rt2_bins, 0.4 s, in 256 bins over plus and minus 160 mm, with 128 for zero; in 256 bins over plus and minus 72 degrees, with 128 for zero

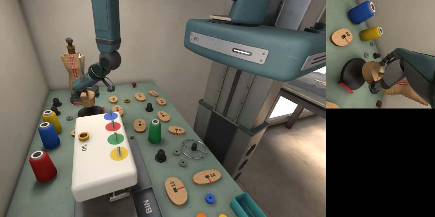R 376 -408 106, -15 -47 -87, 95 -30 0, 45, tips 15 5 124, 15 88 126, 6 44 71. Base. Camera 489 291 478, -52 -66 -54, -82 57 7

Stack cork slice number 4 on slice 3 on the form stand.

0 128 133 134 128 128 129 136 128 128 128 128 127 128 128 128 128 128 128 128
